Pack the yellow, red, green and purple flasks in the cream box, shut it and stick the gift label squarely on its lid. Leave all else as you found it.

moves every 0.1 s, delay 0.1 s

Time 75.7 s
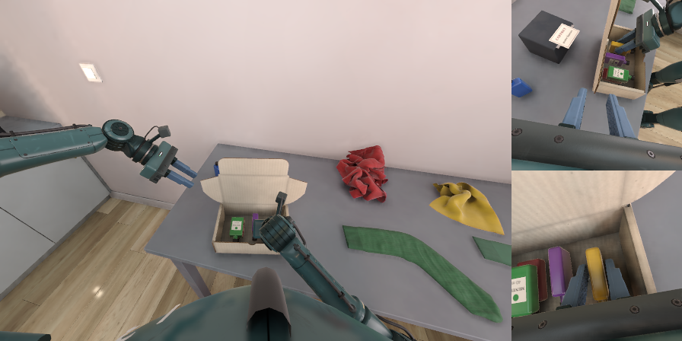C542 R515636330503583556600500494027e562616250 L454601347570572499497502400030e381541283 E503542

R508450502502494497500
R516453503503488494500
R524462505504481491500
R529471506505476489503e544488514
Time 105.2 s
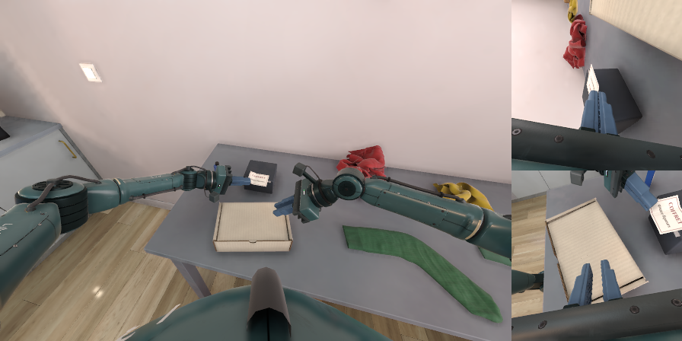C542 R516615330431571517525500597015e613570276 L495624369590535526462592508000e409568301 E503542

L500474500502501504500e493475504
L500475498502501501500e494478503
L499488499e497489501
Le499498500
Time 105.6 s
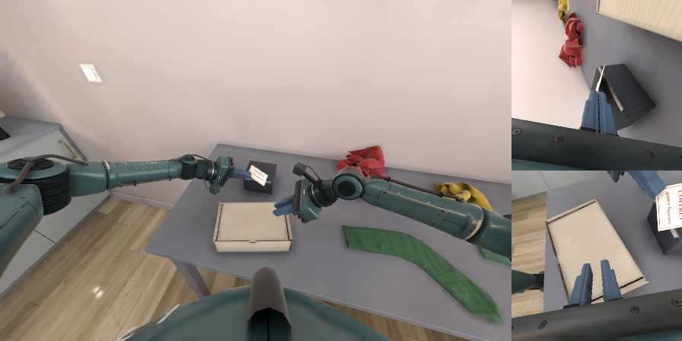C542 R516614330431571518525500597015e613570277 L495616370587542527454588511000e406558303 E503542

hold
hold
L499495495
L497492487
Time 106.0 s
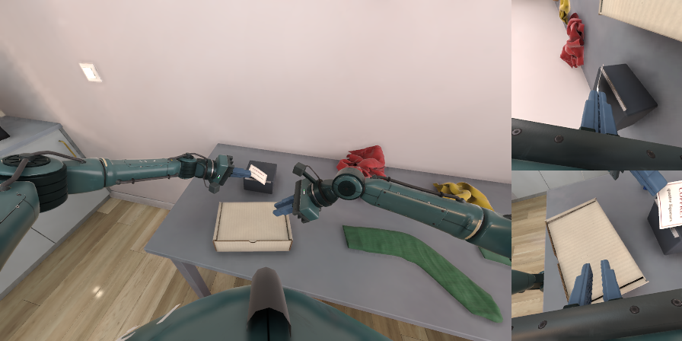C542 R516614330431571517525500597015e613570276 L495615369587541527455588511000e406557303 E503542

L495491474498499500500
L496493461497498500500
L496497453495495500500
L496500451494493500500
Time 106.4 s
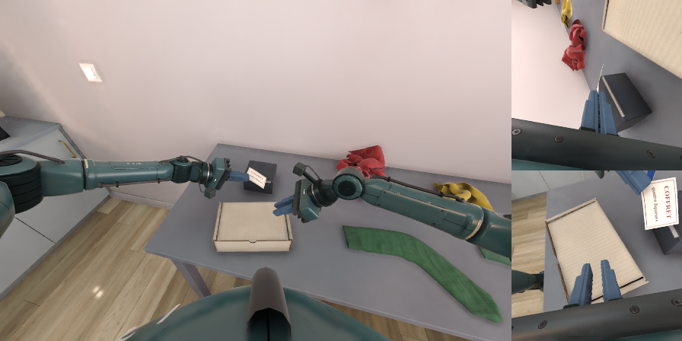C542 R516614330431571517525500597015e613570276 L493612359586542528454589508000e398553299 E503542

L496501451493490499500
L497502450493487498500
L497503450492484497500
L496506454493484497500
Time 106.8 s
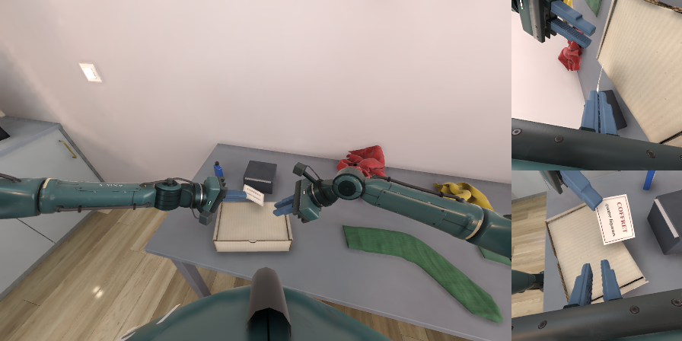C542 R516614330431571517525500597015e613570276 L492612339582544537455589493000e387554289 E503542

L496513467495487498500
L498520481497492498500
L500522492
L500518497
